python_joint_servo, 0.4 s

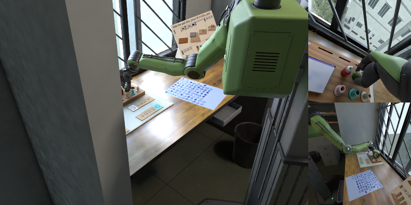R joints 22 28 68 -66 41, 565 -460 806, -4 -3 -100, 68 -73 -1, 17, tips 15 29 125, 24 62 126, 6 60 126, -10 43 56. Torso joints 740. Base. Camera 214 738 1552, 14 -81 -57, -99 -16 -2
arm.servo_j([0.390, 0.481, 1.190, -1.144, 0.723])
arm.gripper.move(0.017)
arm.move_thumb(0.015, 0.029, 0.125)
arm.move_index(0.024, 0.062, 0.126)
arm.move_middle(0.006, 0.060, 0.126)
arm.move_ring(-0.010, 0.043, 0.056)
torso.move(0.740)
base.move(0.000, 0.000, 0.000)

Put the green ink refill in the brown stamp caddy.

arm.servo_j([0.391, 0.481, 1.190, -1.145, 0.723])
arm.gripper.move(0.024)
arm.move_thumb(0.015, 0.025, 0.125)
arm.move_index(0.024, 0.067, 0.125)
arm.move_middle(0.006, 0.063, 0.126)
